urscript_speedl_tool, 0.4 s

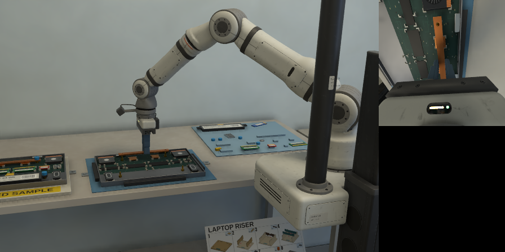R -147 563 1526, -1 100 -1, -28 1 96, 15. Base. Camera 1430, 0 30 95, 100 -1 0

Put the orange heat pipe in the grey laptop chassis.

speedl(in_tool([0.000, 0.000, 0.008, 0.00, 0.00, 0.00]), a=5)
rq_move(234)
set_base([0.000, 0.000, 0.000])
